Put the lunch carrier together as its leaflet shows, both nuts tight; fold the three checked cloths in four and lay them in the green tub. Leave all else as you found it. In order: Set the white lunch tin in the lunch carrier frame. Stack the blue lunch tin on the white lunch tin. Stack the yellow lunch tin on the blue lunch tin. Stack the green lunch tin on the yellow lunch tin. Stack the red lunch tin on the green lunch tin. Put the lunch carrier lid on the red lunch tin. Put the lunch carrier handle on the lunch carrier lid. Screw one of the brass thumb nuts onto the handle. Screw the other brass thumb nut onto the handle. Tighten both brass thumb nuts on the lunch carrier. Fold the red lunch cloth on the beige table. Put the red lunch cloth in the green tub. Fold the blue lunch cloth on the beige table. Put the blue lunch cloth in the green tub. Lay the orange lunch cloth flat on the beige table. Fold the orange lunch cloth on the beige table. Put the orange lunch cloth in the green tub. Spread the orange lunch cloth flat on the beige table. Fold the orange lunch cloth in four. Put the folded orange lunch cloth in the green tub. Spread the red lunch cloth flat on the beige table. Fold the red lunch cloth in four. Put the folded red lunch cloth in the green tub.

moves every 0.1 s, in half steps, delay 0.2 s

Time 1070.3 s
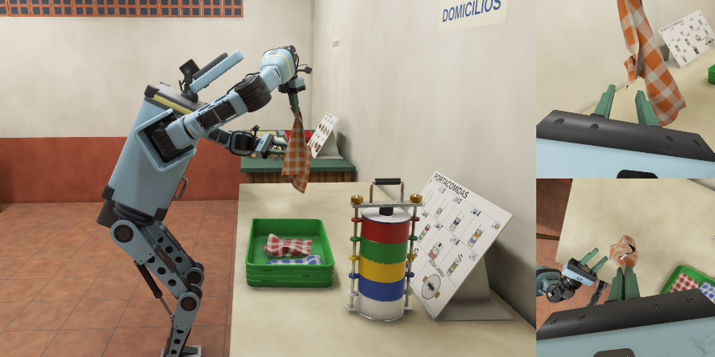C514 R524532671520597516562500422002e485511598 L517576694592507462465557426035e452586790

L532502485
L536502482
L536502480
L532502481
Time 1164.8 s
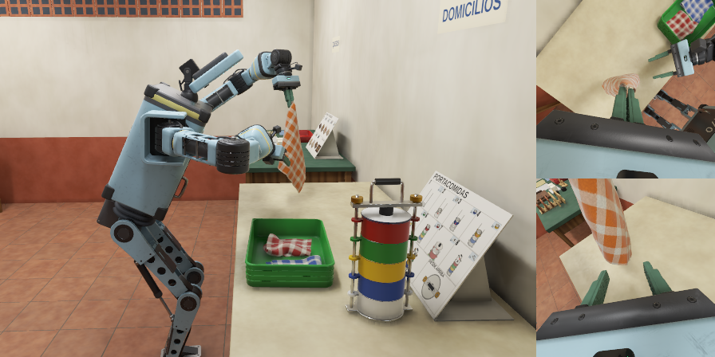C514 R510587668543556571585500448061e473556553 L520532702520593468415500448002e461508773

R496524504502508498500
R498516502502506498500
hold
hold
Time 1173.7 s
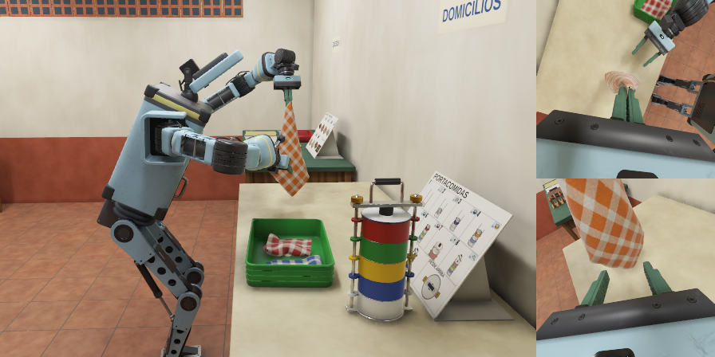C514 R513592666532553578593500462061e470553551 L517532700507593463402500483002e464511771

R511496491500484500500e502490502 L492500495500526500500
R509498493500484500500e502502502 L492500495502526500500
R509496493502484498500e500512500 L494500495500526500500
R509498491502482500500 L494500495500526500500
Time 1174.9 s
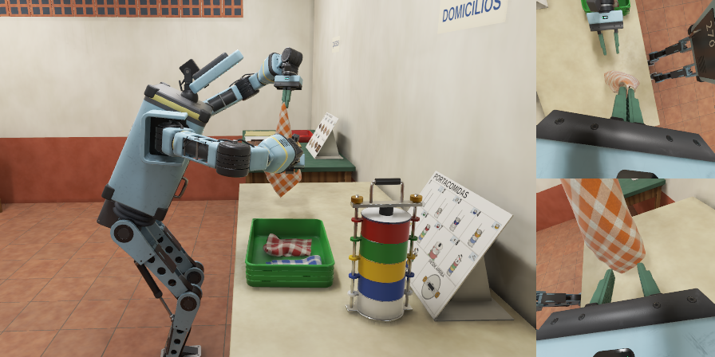C514 R518590663502552586600500498041e473556554 L513532697485593465408500539002e469514763

R504498519500488500500 L492500495500526500500
R504498519500488500500 L492500497500526500500
R506498517502488500500 L494500497500526500500
R506498517502486500500e519500526 L494500497500524500500
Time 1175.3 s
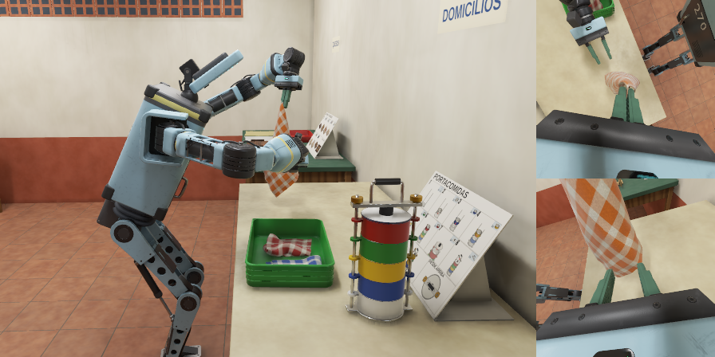C514 R519589667493552585600500508041e478558560 L511532696478593470419500558002e471515758

R504498519500486500500e519498526 L494500497502524500500e500488484
R504496519500488500500 L494500497500526500500e496482483
R504498517500488500500 L492500497500526500500
R506498517500488500500 L494500497500524500500e500494484
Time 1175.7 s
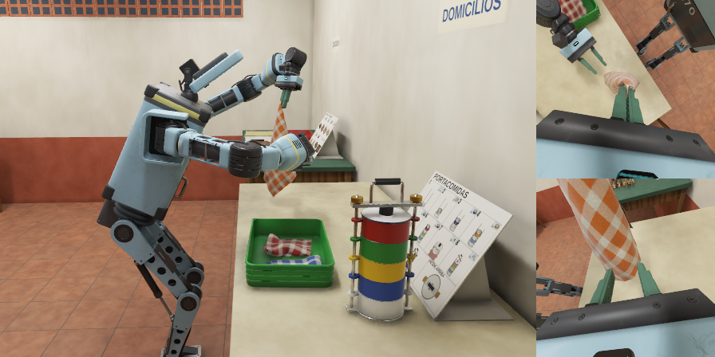C514 R520589671484551584598500519041e482559566 L510532696473593475431500572002e472514754

R506498519500488500500 L494500497500526500500e498488482
R504498519500488500500 L494500497500526500500e494482481
R504496517502488500500 L494500497500526500500e492476481
R506496517502486500500 L494498497500526500500e488474481
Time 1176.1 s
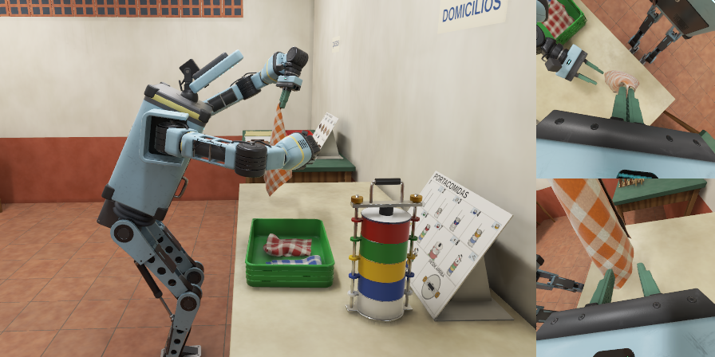C514 R521589675476551583596501528041e485560572 L509532695468593480447500585002e471511750

R506498517500486500500 L494500497500524500500e488474481
R504500517500490500500 L496502500500522500500e490478481
R503496512500492500500 L496498500500520498500e490480485
R501498508500494500500 L498498498500514498500
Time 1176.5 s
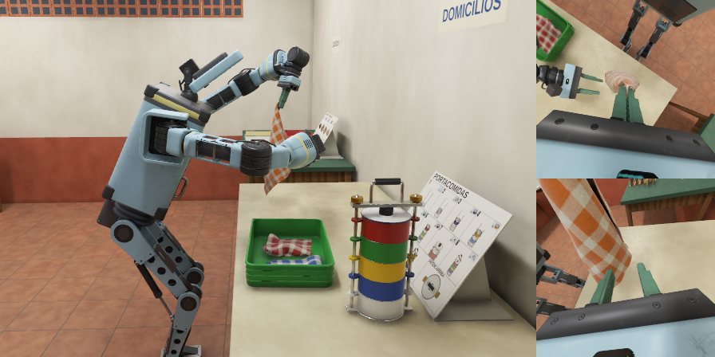C514 R522588678468550580593501536041e488561577 L507532695465593486461500592002e469507747

R501500506500496500500 L498500498500508500500e497492490
hold
hold
hold
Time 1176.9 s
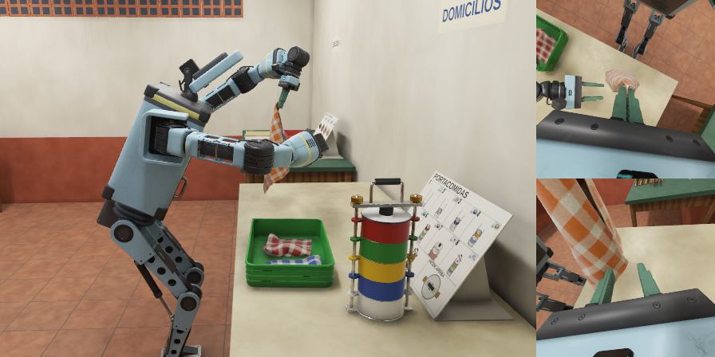C514 R523588680464550579591501541041e490561581 L507532694464593490472500596002e468504744

hold
hold
hold
hold
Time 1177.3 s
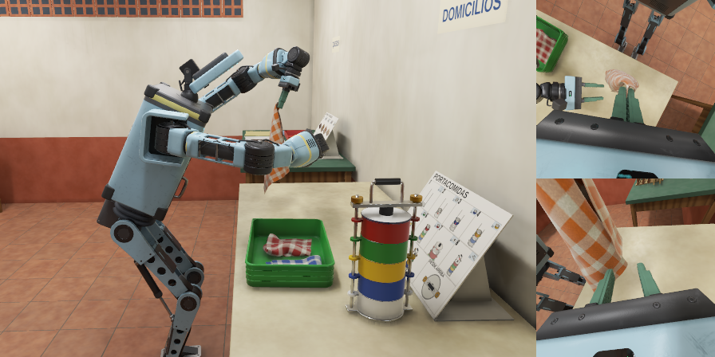C514 R523588680464550579591501541041e490561581 L507532694464593489472500596002e468504744

hold
hold
hold
hold
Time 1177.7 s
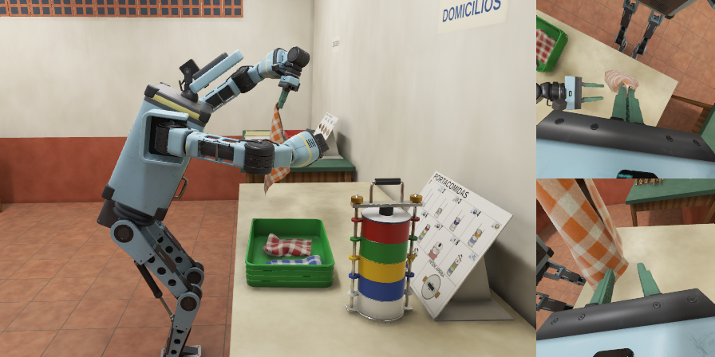C514 R523588680464550579591501541041e490561581 L507532694464593489472500596002e468504744

hold
hold
hold
hold
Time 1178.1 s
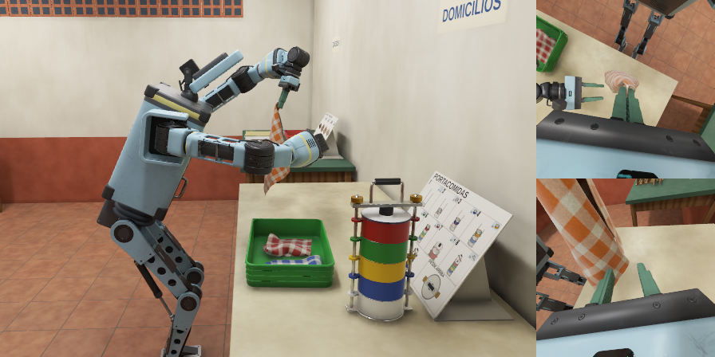C514 R523588680464550579591501541041e490561581 L507532694464593489472500596002e468504744

hold
hold
hold
hold
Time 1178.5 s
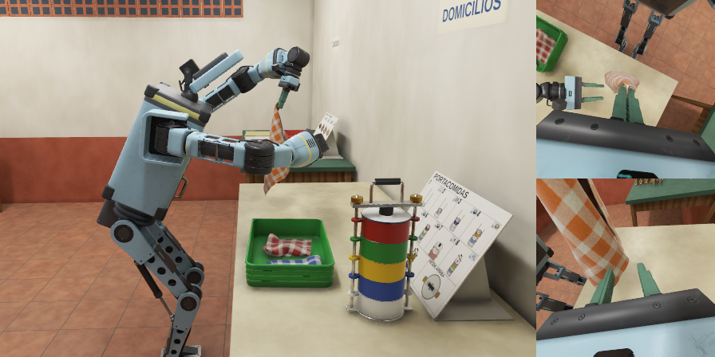C514 R523588680464550579591501541041e490561581 L507532694464593489472500596002e468504744

hold
hold
hold
hold
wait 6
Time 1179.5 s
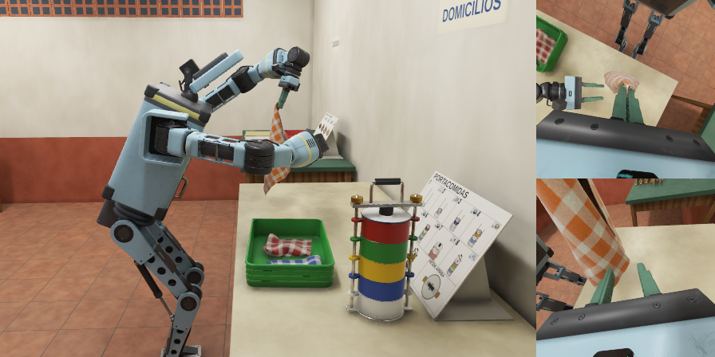C514 R523588680464550579591501541041e490561581 L507532694464593489472500596002e468504744

hold
hold
hold
hold
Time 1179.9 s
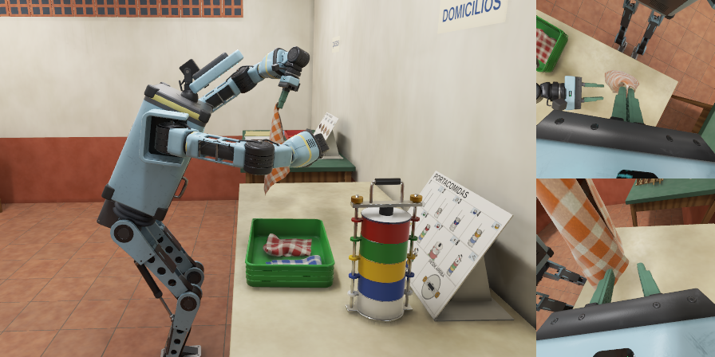C514 R523588680464550579591501541041e490561581 L507532694464593489472500596002e468504744

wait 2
R497498508500500500492
R496494516500500500490
R493492525
R491492531
R489494533
R489494531e506492517
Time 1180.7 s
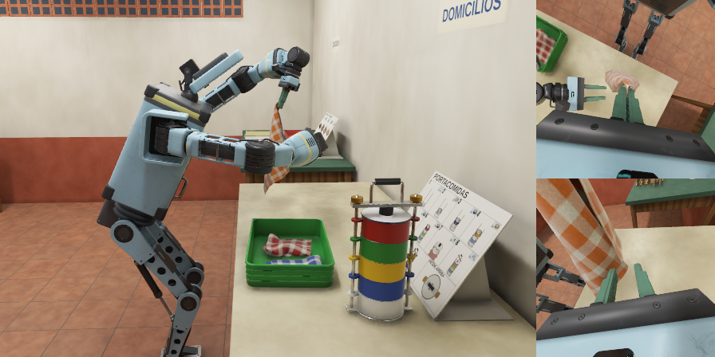C514 R522587684464550579591501541031e491560584 L507532694464593489472500596002e468504744

R489500527e505490513
R490504523500500500507e505498513
R490508519
R490508515500500500509
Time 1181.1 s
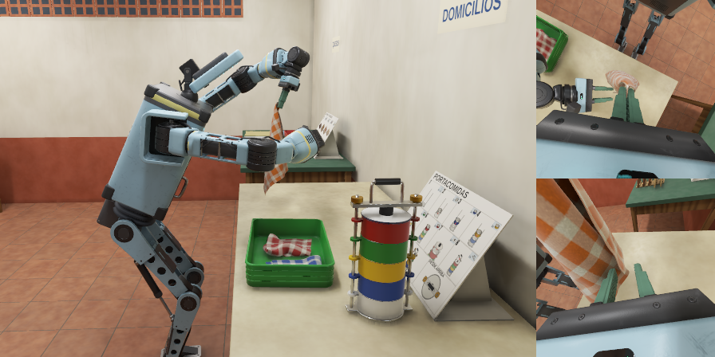C514 R519586691464550579591501541031e492559587 L507532694464593489472500596002e468504744

R491510513
R491510513
R491510513
R493508511
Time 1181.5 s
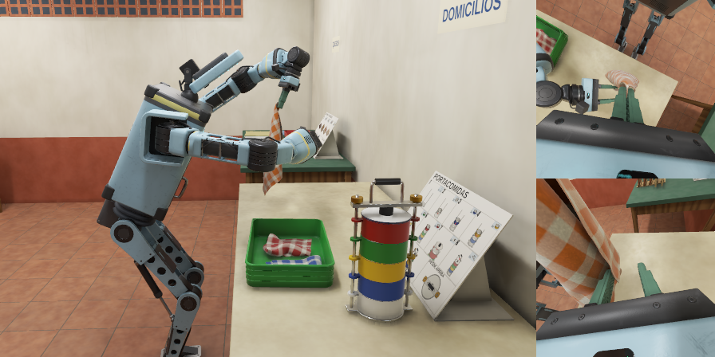C514 R517588694464550579591501541042e492561589 L507532694464593489472500596002e468504744

R495506510
R495506508
R497504506
hold
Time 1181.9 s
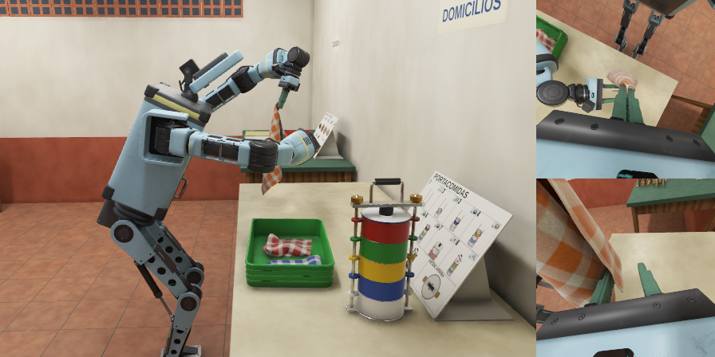C514 R516589697464550579591501541042e492561590 L507532694464593489472500596002e468504744

hold
hold
hold
hold
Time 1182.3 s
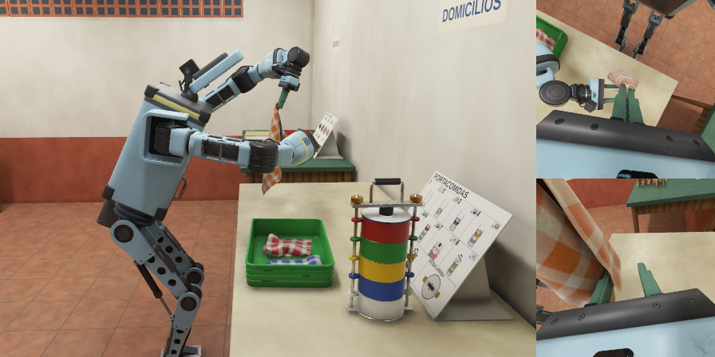C514 R516590697464550579591501541042e492562590 L507532694464593489472500596002e468504744

hold
hold
hold
hold
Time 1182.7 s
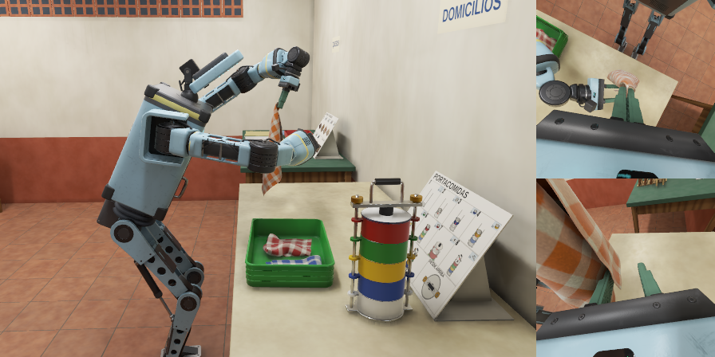C514 R516590697464550579591501541042e492562590 L507532694464593489472500596002e468504744

R496500498500500500488
R492502497500500500474
R490502497
R492502497
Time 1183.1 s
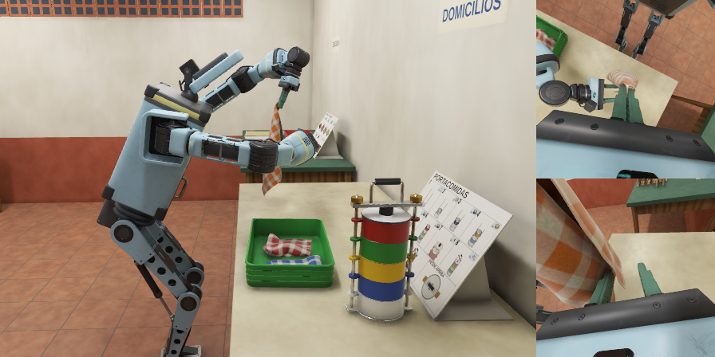C514 R515590697464550579591501541035e492562590 L507532694464593489472500596002e468504744

R496502498
hold
hold
R500500500500500500484
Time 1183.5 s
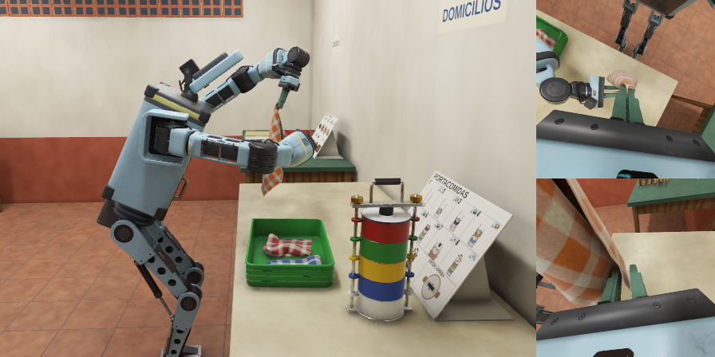C514 R514590696464550579591501541016e492562589 L507532694464593489472500596002e468504744

hold
hold
hold
hold
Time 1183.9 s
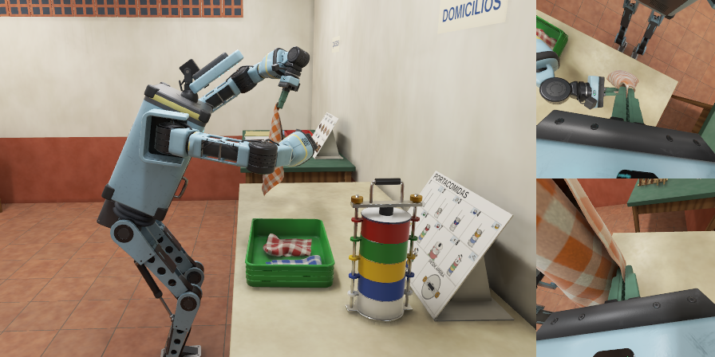C514 R514590696464550579591501541002e492562589 L507532694464593489472500596002e468504744

hold
hold
hold
hold
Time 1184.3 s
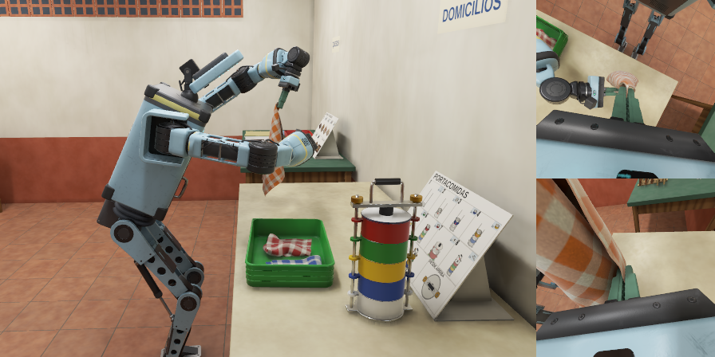C514 R514590696464550579591501541002e492562589 L507532694464593489472500596002e468504744

hold
hold
hold
hold
